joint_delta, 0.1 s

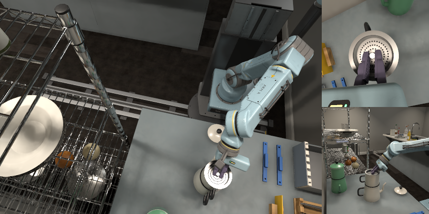R joints -34 22 -61 92 -127 -45 -20, 637 -103 188, 67 -11 -73, -17 -99 -1, 11. Torso joints 303. Camera 799 -265 918, -44 -10 -89, -23 97 0

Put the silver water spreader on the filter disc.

R501501502501502501498489
